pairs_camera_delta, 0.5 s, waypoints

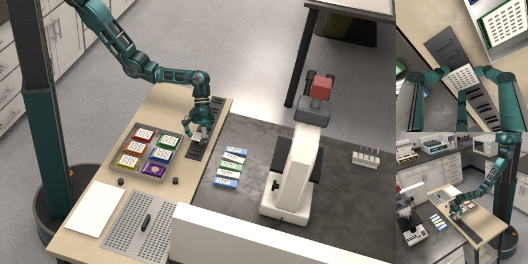R 5 17 1796, -8 74 66, -24 -66 71, 56, tips 0 -37 152, 31 18 152, -32 19 153. Base. Camera 2136, 8 -74 -66

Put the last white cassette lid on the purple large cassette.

position x=-130 y=+73 z=-121 rotation rx=+0.0 ry=+0.5 rz=+0.5 grip=-14 thumb thumb_x=+0 thumb_y=+3 thumb_z=-1 index index_x=-3 index_y=-2 index_z=-1 middle middle_x=+3 middle_y=-2 middle_z=-1 | base forward=+0 left=+0 turn_left=+0.0
